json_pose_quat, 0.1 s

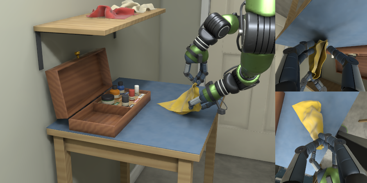R 287 -44 144, 5 -21 -98, -88 -47 6, 0, tips 0 0 143, 12 1 147, -12 8 148. L 265 10 62, 53 -53 -67, 71 71 0, 34, tips 0 26 145, 12 -25 147, -12 -25 147. Base. Camera 92 1270 559, 30 -90 -33, -95 -31 0
{"right": {"position": [0.287, -0.044, 0.144], "rotation": [0.080, 0.853, -0.509, 0.075], "gripper": 0.000, "thumb": [0.000, 0.000, 0.143], "index": [0.012, 0.001, 0.147], "middle": [-0.012, 0.008, 0.148]}, "left": {"position": [0.265, 0.010, 0.062], "rotation": [0.375, 0.350, 0.844, -0.156], "gripper": 0.034, "thumb": [0.000, 0.026, 0.145], "index": [0.012, -0.025, 0.147], "middle": [-0.012, -0.025, 0.147]}, "base": [0.000, 0.000, 0.000]}

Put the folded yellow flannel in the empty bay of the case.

{"right": {"thumb": [0.000, 0.009, 0.139], "index": [0.012, -0.010, 0.141], "middle": [-0.012, -0.005, 0.142]}, "left": {"position": [0.268, 0.006, 0.060], "rotation": [0.376, 0.349, 0.844, -0.155]}}
